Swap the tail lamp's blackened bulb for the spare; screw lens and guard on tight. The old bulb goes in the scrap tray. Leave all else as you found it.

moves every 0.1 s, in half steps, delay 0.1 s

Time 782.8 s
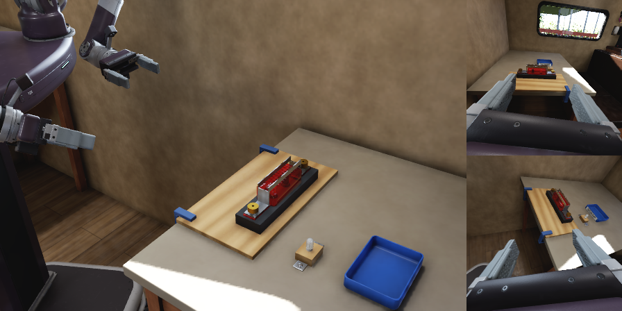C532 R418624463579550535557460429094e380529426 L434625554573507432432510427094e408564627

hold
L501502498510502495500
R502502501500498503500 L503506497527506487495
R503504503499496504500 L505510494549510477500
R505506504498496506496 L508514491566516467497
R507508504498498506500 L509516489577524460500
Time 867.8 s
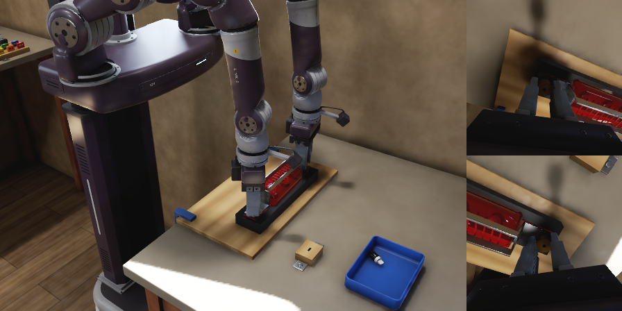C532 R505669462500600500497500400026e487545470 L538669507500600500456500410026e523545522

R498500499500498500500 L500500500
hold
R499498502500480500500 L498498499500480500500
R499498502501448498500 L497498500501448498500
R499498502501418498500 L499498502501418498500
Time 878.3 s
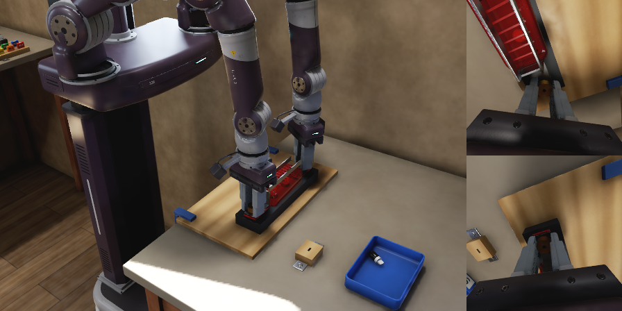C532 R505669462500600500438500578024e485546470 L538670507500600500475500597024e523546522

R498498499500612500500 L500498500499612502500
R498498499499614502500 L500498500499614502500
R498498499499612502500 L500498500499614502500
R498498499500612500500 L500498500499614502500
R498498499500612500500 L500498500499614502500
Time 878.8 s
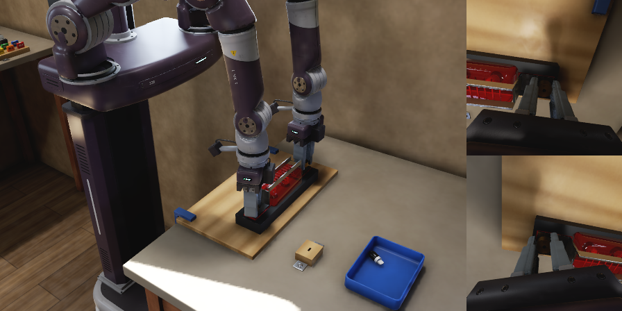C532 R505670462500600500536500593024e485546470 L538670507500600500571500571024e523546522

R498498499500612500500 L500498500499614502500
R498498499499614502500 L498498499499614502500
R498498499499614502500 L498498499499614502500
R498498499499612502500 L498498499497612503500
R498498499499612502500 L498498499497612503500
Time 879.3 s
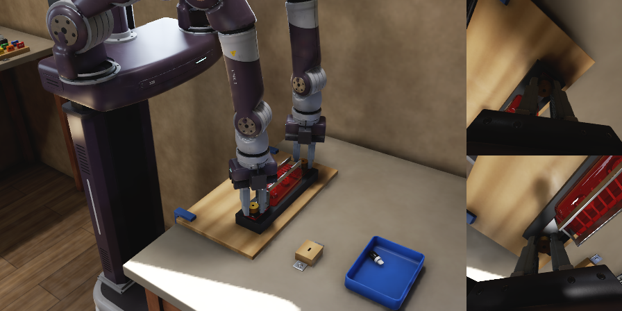C532 R505670462500600500599500515024e485546470 L539670507500600500596500474024e523546522

R498498499499610502500 L498498499499612502500
R497498497499612502500 L498498499499614502500
R497498497499612502500 L498498499499612502500
R497498497499612502500 L498498499499612502500
R497498497499610502500 L498498499499610502500
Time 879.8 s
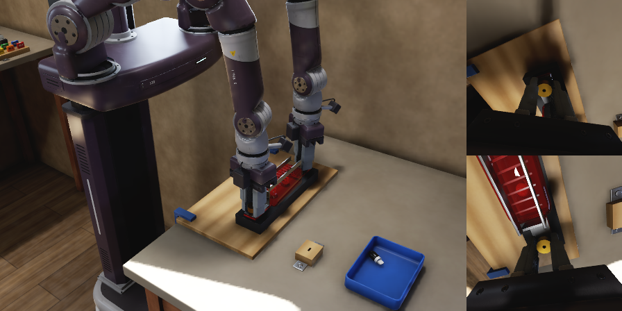C532 R505670462501600500563500422024e485546470 L539670507500600500526500403024e523546522

R497498497499598502500 L498498499499598502500
R496498499499582502500 L498498499499580502500
R496498499499548502500 L498498499500548500500
hold
hold
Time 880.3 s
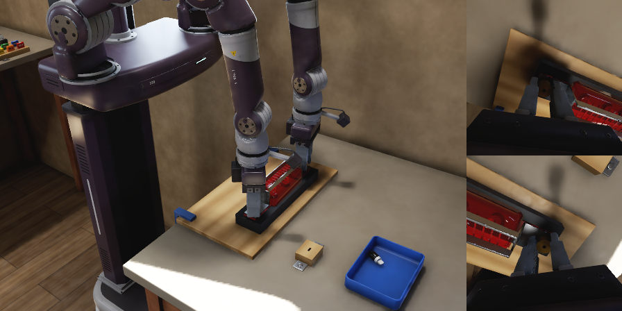C532 R505670462500600500499500400024e485546470 L539670507500600501458500409024e523546522

hold
R496498499500468500510 L498498499498468499510
R496498499500432500509 L498498499498432499509
R498498499500406500500 L497498500501406498500
R500498500500394500500 L497500503503394500500
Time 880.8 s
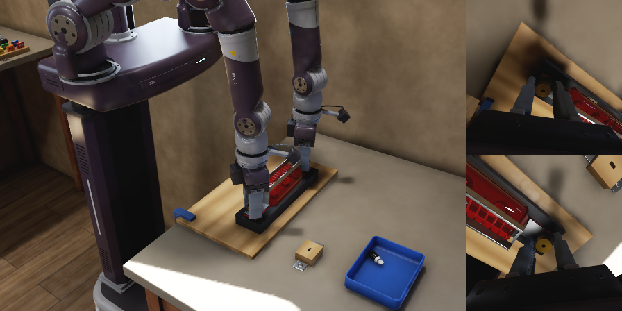C532 R504670462500600500530500405033e485546470 L539670506500600500489500401033e523546522

R499498502500388500500 L499500502501388498500
R499498502500388500500 L499498502501388498500
R499498502501388498500 L499498502501388498500
R499500502501390498500 L499498502501388498500
R497500500500388500500 L497498500501388498500
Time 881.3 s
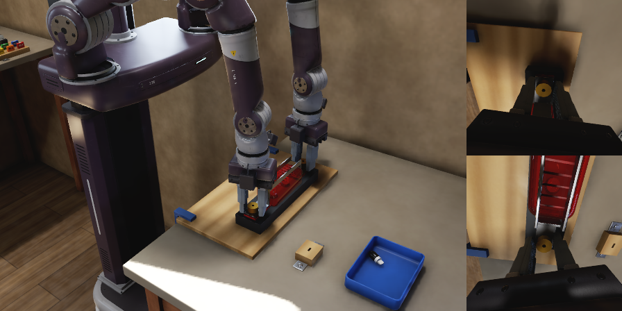C532 R505670462500600500597500478033e485546470 L539670507500600500580500440033e523546523

R497498500500388500500 L497498500501388498500
R499498502500390500500 L499498502501388498500
R499498502500388500500 L499498502501388498500
R499498502502388501500 L499498502500388500500
R497498500502388501500 L497498500500388500500
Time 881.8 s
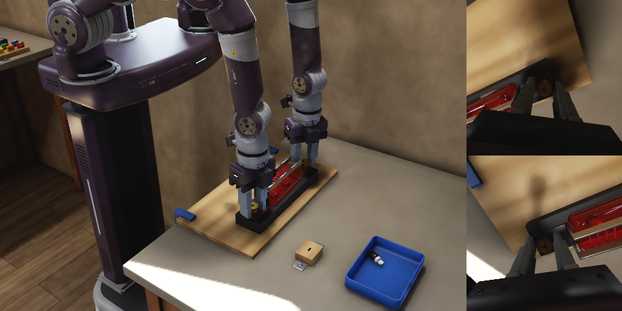C532 R505670462500600500568500573033e485546471 L539670507500600500592500539033e523546523

R497498500501388498500 L497498500501388498500
R499498502501388498500 L497500500501388498500
R499498502500388500500 L499500502501388498500
R500498500500388500500 L499498502501388498500
R498498499501388498500 L500498500501388498500
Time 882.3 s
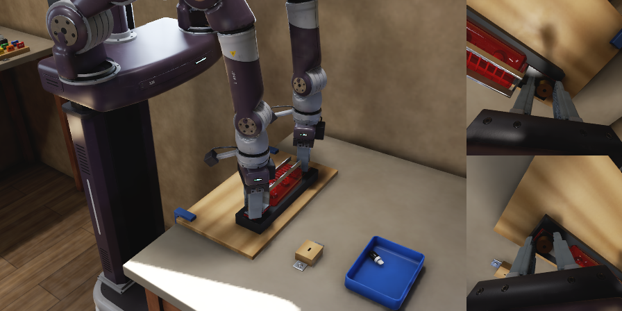C532 R505670462500600500471500596033e485546470 L539670507500600500513500599033e523546522

R497500500501388498500 L499498502501388498500
R499500502500388500500 L499498502501388498500
R499498502500388500500 L497498500501388498500
R497498500501390498500 L497498500500390497500
R497498500501388498500 L500498500500388497500
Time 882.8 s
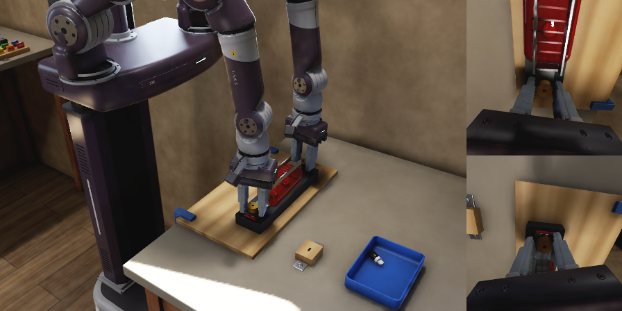C532 R505670462499600500403499523033e485547470 L539670507500600501420499561033e523546522

R499498502500388497500 L500498500501388498500
R499498502500390497500 L499498502501390498500
R499498502500402500500 L497498500501402498500
R498498499500426500481 L497498500500426500481
R498498499500486500500 L500498500498486499500
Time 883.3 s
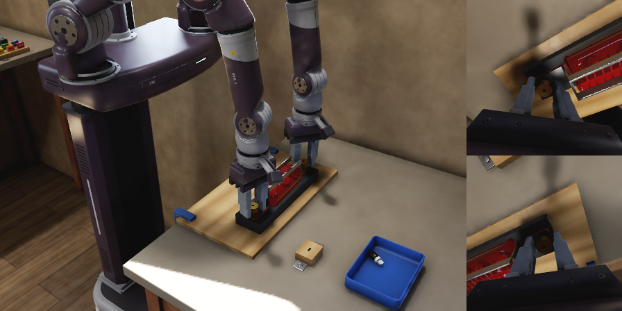C532 R505670462500600500426500433028e484547471 L538670507500600500405500469033e523546523

R497498500500548500500 L500498500498548499500
R497500500500588500500 L500498500500590500500
R497500500499608502500 L500498500499606502500
R497500500499614502500 L500498500499612502500
R497500500499614502500 L500498500499612502500
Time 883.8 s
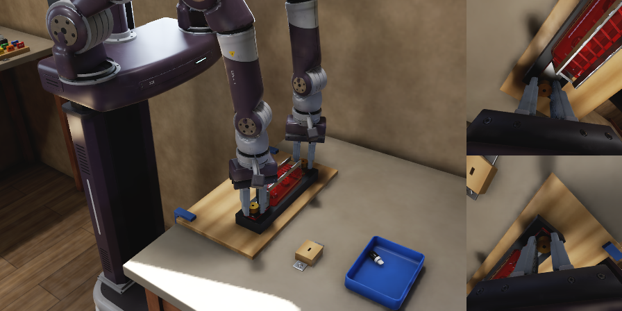C532 R505670462500600500401500486024e484547471 L539670507500600500404500527025e523546523

R497500500499612502500 L500498500499612502500
R497500500499612502500 L500498500497614503500
R497500500499612502500 L500498500499612502500
R497500500500612503500 L500498500499612502500
R498500499500612503500 L500498500499612502500
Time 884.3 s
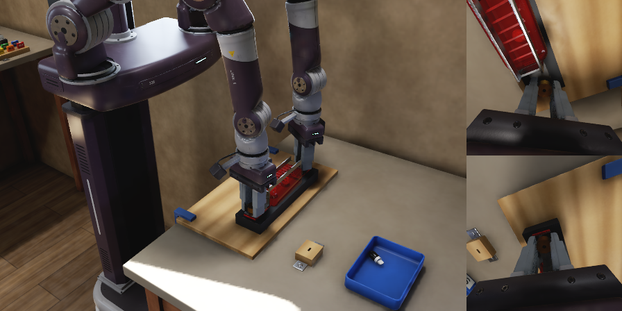C532 R505670462501600500438500579024e484547471 L538670507500600500475500597025e523546523

R498500499500612503500 L500498500499612502500
R498500499500612500500 L500498500500612500500
R498500499500612500500 L500498500500612500500
R498500499500612500500 L500500500499612502500
R498500499499612502500 L500500500499612502500
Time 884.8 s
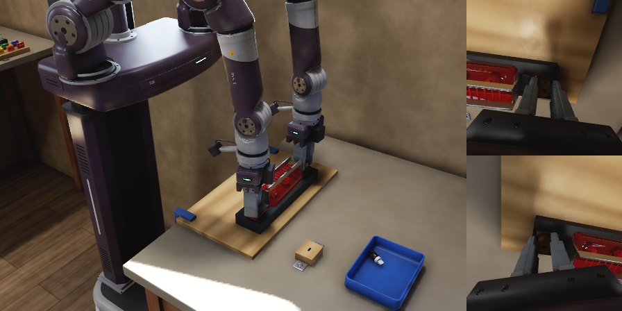C532 R505670462500600500537500593024e484547470 L538670507500600500572500570024e523546523

R498500499499612502500 L500500500499612502500
R498500499499612502500 L500500500499612502500
R498500499499612502500 L498500499497612503500
R498500499499612502500 L498500499497610503500
R498500499499612502500 L498498499499612502500
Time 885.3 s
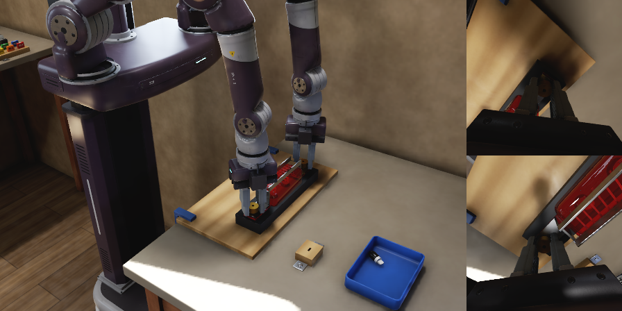C532 R505670462500600500599500515024e485547470 L539670507500600500596500473025e523546522

R498500499499612502500 L500498500499612502500
R498500499499612502500 L498500499499612502500
R497500497499612502500 L498500499499612502500
R497500497499612502500 L498500499499612502500
R497500497499610502500 L498500499499608502500
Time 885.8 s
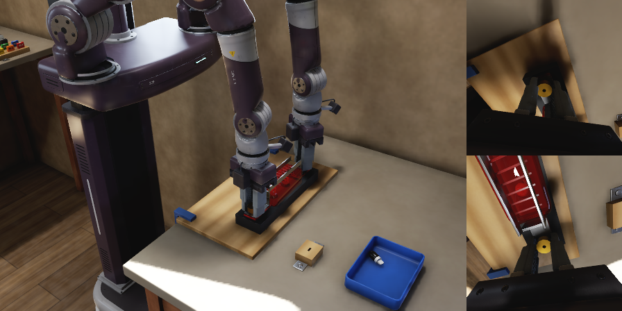C532 R505670462500600500562500422024e485547470 L539670507500600500525500403025e523546522

R498500499499598502500 L500500500499596502500
R498500499499580502500 L500500500499580502500
R497500500499546502500 L500498500499548502500
R496500499500516500500
hold
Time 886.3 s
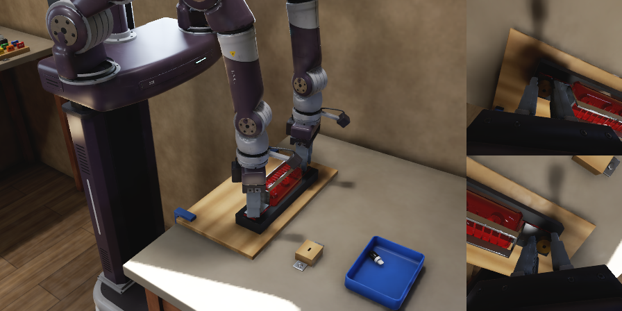C532 R505670462500600500499500400024e485547471 L539670507499600500458500409024e523546522

hold
R497498500500500500500 L497498500500500500500
hold
hold
hold
R497498500500500500500 L497498500500500500500
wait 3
R497498500500494500510 L497498500500494500510
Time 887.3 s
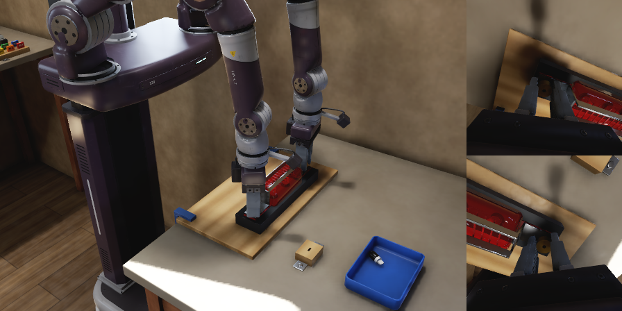C532 R505670462500600500498500400024e484547471 L539670507499600500457500410024e523546522

R497500500500466500509 L499498502500466497509
R498500499500436500500 L500498500501434498500
R498498499500412500500 L498500499501410498500
R499498502500396500500 L497500500501396498500
R499498502501390498500 L499498502501390498500
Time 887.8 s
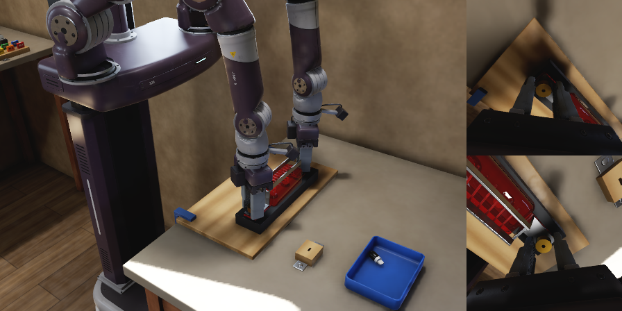C532 R505670462500600500549500413033e484547471 L539670507500600500509500400033e523546522

R499498502501388498500 L499498502501388498500
R497498500500388500500 L499498502501388498500
R498500499500388500500 L499498502501388498500
R500500500501388498500 L499498502501388498500
R499498502501386498500 L497498500501388498500
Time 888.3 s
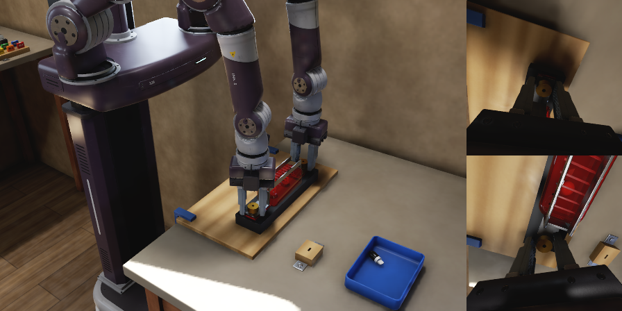C532 R505670462500600500600500498033e484547471 L539670507500600500591500458033e523546523

R499498502500388500500 L498498499501388498500
R499498502500388500500 L499500502501388498500
R499498502500388500500 L499500502500388500500
R498498499500390500500 L499498502500390500500
R498498499500390500500 L498498499501390498500
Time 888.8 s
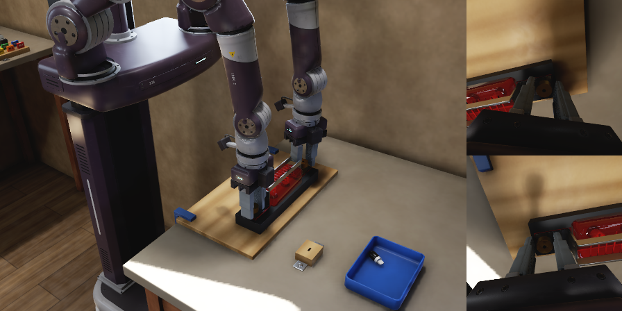C532 R505670462500600500551500586033e484547471 L539670507500600500582500558033e523547523

R499498502500388500500 L497498500501388498500
R499498502501388498500 L497498500501388498500
R499498502501388498500 L499498502501388498500
R497500500500388500500 L499498502501388498500
R497500500500386500500 L499498502501388498500
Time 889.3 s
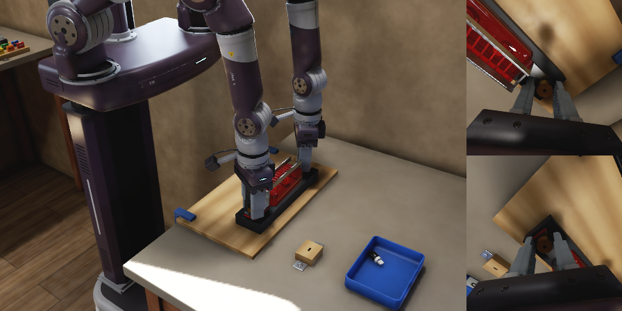C532 R505670462500600500452500588033e484547471 L539670507500600500492500600033e523546522

R497498500500388500500 L499498502501388498500
R499498502500388500500 L499498502501388498500
R499498502501390498500 L497498500501390498500
R499498502501388498500 L498498499501388498500
R497498500501388498500 L498498499500388497500
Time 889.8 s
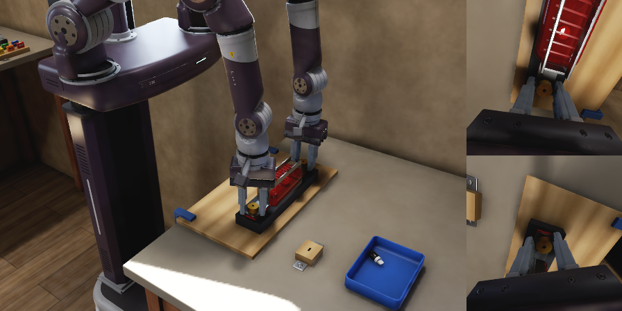C532 R505670462500600500400500503033e484547471 L539670507500600500410499543033e523546522

R497498500500390500500 L499498502500390497500
R500498500498402499500 L499498502501402498500
R500498500501426498481 L499500502501426498481
R499500502501486498500 L499500502500484500500
R497500500500548500500 L499500502500548500500
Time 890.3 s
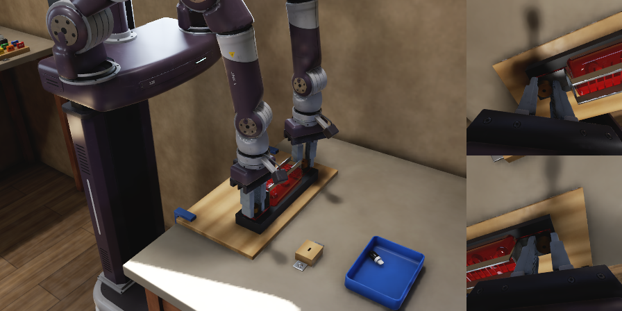C532 R505670462500600500431500428024e484547471 L539670507500600500407500463024e523546522

R497500500499588502500 L499498502500588500500
R497500500499606502500 L499498502499606502500
R497498500499614502500 L499498502499612502500
R497498500499614502500 L500498500499614502500
R497498500499612502500 L500498500499612502500
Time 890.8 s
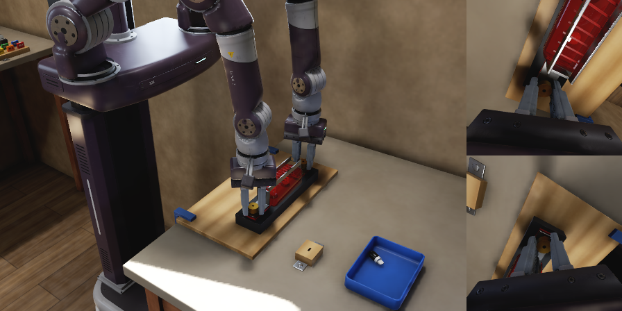C532 R505670462500600501400500507024e484547471 L538670507501600500411501546024e523546522

R497498500499612502500 L500498500500612503500
R497498500500612503500 L500498500500612503500
R497498500500612503500 L500498500499612502500
R497498500500612503500 L500498500499612502500
R498498499500612503500 L500498500499612502500
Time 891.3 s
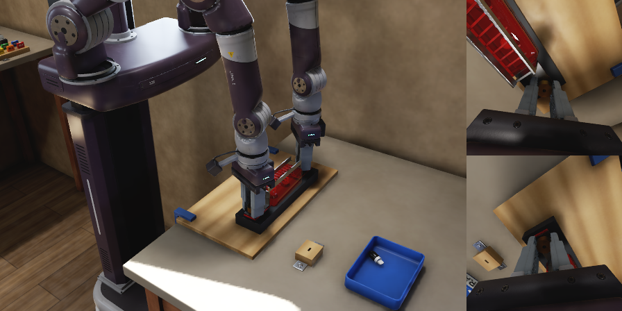C532 R505670462501600500455500589024e484547471 L538670507500600500495500600024e523546522

R498498499500614503500 L500498500499614502500
R498498499499612502500 L500498500499612502500
R498498499500612500500 L500498500499612502500
R498498499500612500500 L500498500497610500500
R498498499499612502500 L500498500497612500500
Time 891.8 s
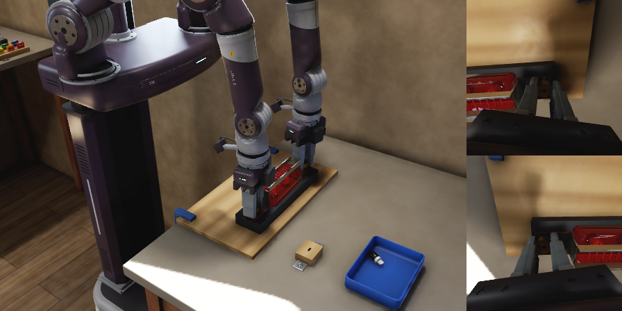C532 R505670462500600500555500584024e484547471 L538670507500600500584500554024e523546522

R498498499499614502500 L498498499499612502500
R498498499499612502500 L498498499499612502500
R498498499499612502500 L498498499499614502500
R498498499499614502500 L498498499499614502500
R498498499497616500500 L498498499499614502500
